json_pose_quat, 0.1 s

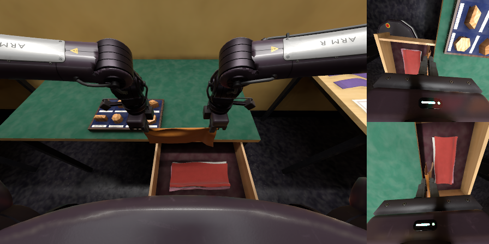R 401 -113 962, 0 0 -100, -100 0 0, 9. L 400 146 960, 0 1 -100, 100 1 0, 3. Base. Head 0 54. Camera 128 -1 1389, 58 0 -82, 0 -100 0
{"right": {"position": [0.401, -0.113, 0.962], "rotation": [0.000, 0.707, -0.707, 0.001], "gripper": 0.009}, "left": {"position": [0.400, 0.146, 0.960], "rotation": [0.003, -0.704, -0.710, -0.001], "gripper": 0.003}, "base": [0.000, 0.000, 0.000], "head": [0.001, 0.951]}

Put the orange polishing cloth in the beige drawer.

{"right": {"rotation": [0.001, 0.707, -0.707, 0.001], "gripper": 0.005}, "left": {"rotation": [0.002, -0.704, -0.710, 0.000], "gripper": 0.005}, "base": [-0.001, -0.037, 0.000], "head": [-0.001, 0.950]}
